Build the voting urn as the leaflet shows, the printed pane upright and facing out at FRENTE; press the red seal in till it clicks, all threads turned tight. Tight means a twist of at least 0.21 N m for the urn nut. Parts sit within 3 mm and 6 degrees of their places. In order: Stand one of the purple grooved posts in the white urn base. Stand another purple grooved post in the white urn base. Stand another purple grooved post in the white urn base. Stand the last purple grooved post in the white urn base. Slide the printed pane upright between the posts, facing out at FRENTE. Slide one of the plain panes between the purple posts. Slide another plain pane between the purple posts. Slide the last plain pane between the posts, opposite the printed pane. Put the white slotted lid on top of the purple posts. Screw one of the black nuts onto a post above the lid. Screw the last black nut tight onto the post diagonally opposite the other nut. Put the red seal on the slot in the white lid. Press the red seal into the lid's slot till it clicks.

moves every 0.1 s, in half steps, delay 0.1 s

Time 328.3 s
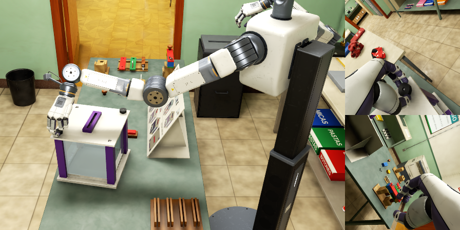C533 R596676747475590535405485472022t515528624i524565625m506566625r490541566l479539559e695674711 L398721561500600500534500594020t515469623i524434624m506435624r490460563l479461557e490685580

Lt505462481i497521492m499518492l501499498
L499498498500502500500t505465484i497519494m500516494r500500497l500500498
L499500498500514500500t504469487i498516495m500514495l500500498
L499500498500532500500t503473490i499514496m500512496r500499497l500500498
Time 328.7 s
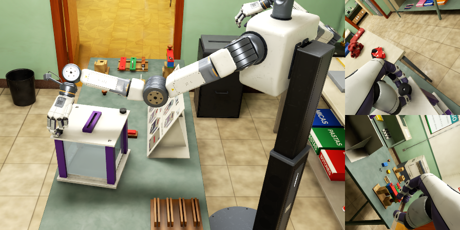C533 R596676747475590536405485472022t515528624i524565625m506566625r490541566l479539559e695674711 L398721561500600500534500594020t515470623i523434625m505435624r490460560l479460554e490685580

L499500498500556500500t502478492i499512497m500509497l500499498
L499502498500576500500t502482494i498509497m500507497r500499498l500499498
L499502498500592500500t501485495i498507498m501506498r500499498
L499502498501600502500t501486496m501505498l500499499
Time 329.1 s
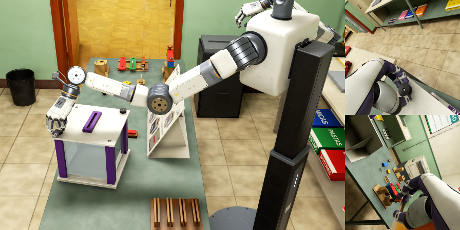C533 R596676747475590535405485472022t515528624i524565625m506566625r490541566l479539559e695674711 L398721561500600500556500583020t515470624i524434625m505435625r490459558l478459552e495693576

L499500498503604501500t501483495i499509498m500506498r500499499
L498500501503606501500t502479493i499511497m500508497r499498499
L498500501500606500500t502475491i498512496m500510496
L498500501501604502500
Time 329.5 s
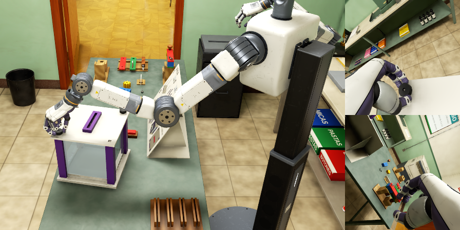C533 R596676747475590535405485472022t515528624i524565625m506566625r490541566l479539559e695674711 L398721561500600500597500523021t515471624i524434625m506435625r490458556l478458551e500698565

L498500501503604501500t502474491i498513496m500511496
L498500501503604501500
L498500501501596502500
L501500502501586502500
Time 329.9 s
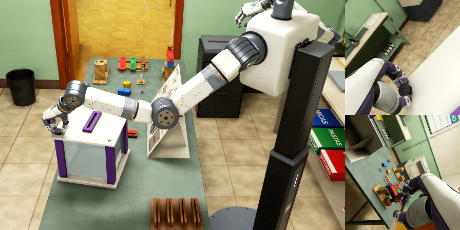C533 R596676747475590536405485472022t515528624i524565625m506566625r490541566l479539559e695674711 L398721561501600500589499455021t515471624i524435625m506436624r490457556l478458551e497692554

L501500502501566502500t502477492i498511497m500509497
L501498502503548501500t502479493i498510497m500508497
L501498502502526499500t501481494m500507497
L501500502500510500500t501482495i498509498
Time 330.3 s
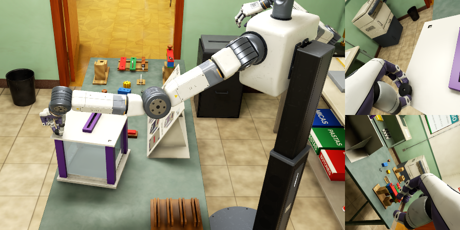C533 R596676747475590536405485472022t515528624i524565625m506566625r490541566l479539559e695674711 L398721561500600500559500420021t515471624i524435625m506436625r490457556l478458551e489679552

Lt501483495m500507498
Li499508498m500506498
Lt501484495
Lt501492498i499504499m500503499
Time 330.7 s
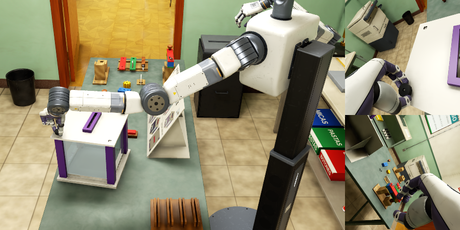C533 R596676747475590536405485472022t515528624i524565625m506566625r490541566l479539559e695674711 L398721561500600500556500417021t515471624i524434625m506435625r490457556l478458551e488677552

Lt500501500i499500500m500501500
Lt500502500i500498500m500498500
Lt500504500i500496500m500496500
Lt500508500i500491500m500491500r500501502l500501501
L500500500t501508500i500494500m500491500r501504503l501502505
Lt500505500m500495500r500501505l500501503
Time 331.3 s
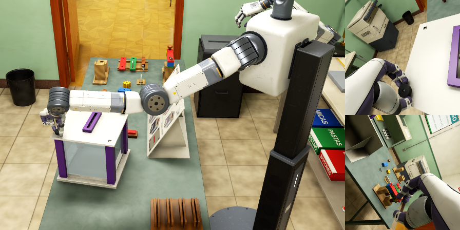C533 R596676747475590536405485472022t515528624i524565625m506566625r490541566l479539559e695674711 L398721561500600500556500417031t515476624i524430625m506431625r490457556l478458551e488677553

Lt500501500r500501504l501502505
Lr500500506l501501504
hold
L500500500500492500500r500500504
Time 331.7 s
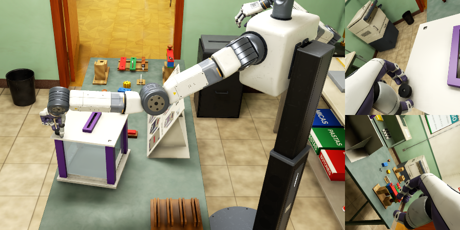C533 R596676747475590536405485472022t515528624i524565625m506566625r490541566l479539559e695674711 L398721561500600500556500417040t515481624i524426625m506426625r490460562l478461557e488677553

L500500500500476500500l500500502
L500500500500452500500
L500500500500428500500
L500500500499408498500
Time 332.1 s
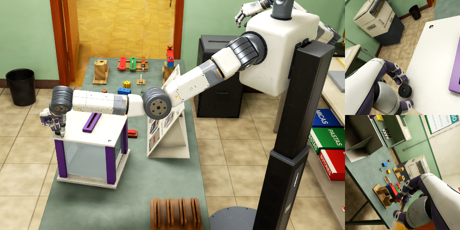C533 R596676747475590536405485472022t515528624i524565625m506566625r490541566l479539559e695674711 L398721561500600500568500426039t515480624i524426625m506426625r490460566l479461559e491683552

L501502502499396498500e542568527
L499500503500392500500
L499500503500390500500
L498500501500388500500
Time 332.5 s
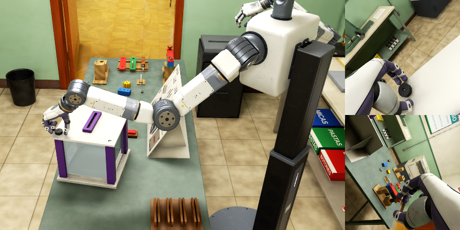C533 R596676747475590536405485472022t515528624i524565625m506566625r490541566l479539559e695674711 L398721561500600500598500482039t515480624i524426625m506426625r490460566l479461560e500696556

L498500501497388499500
L498500501497388499500
L498498501497388499500
L499500503499394498500
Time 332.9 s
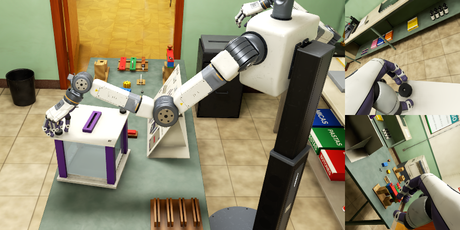C533 R596676747475590536405485472022t515528624i524565625m506566625r490541566l479539559e695674711 L398721561500600501585500553039t515480624i524426625m506426625r490460566l479461560e499697568

L498500501499400498500
L501500502499414498500
L500498500499436498500
L502498499499460498500
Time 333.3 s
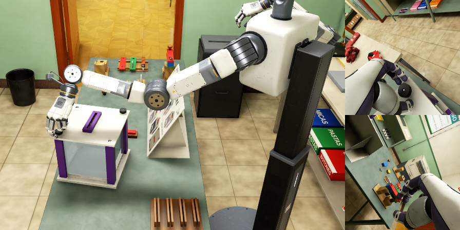C533 R596676747475590536405485472022t515528624i524565625m506566625r490541566l479539559e695674711 L398721561499600501535500594039t515480624i524426625m506426625r490460566l479461560e490686579

hold
hold
L500500500500500500500
hold
